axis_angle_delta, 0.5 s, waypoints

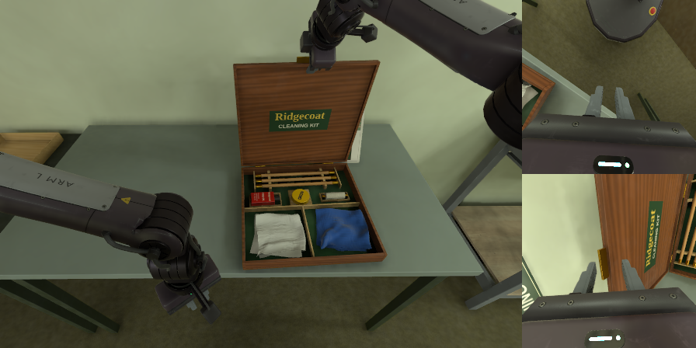R 799 -129 433, 72 5 -69, -69 -4 -73, 42. L 318 139 102, 0 0 -100, -60 80 0, 20. Base. Head 0 46. Camera 137 0 689, 69 0 -72, 0 -100 0

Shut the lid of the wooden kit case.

right position: -4.0 0.0 -2.0; rotation: -0.07 1.00 -0.02 5.3; gripper: 4.3
left position: 0.0 0.0 0.0; rotation: -0.25 -0.97 0.05 0.4
base: 0.0 0.0 0.0
head: -0.1 0.0
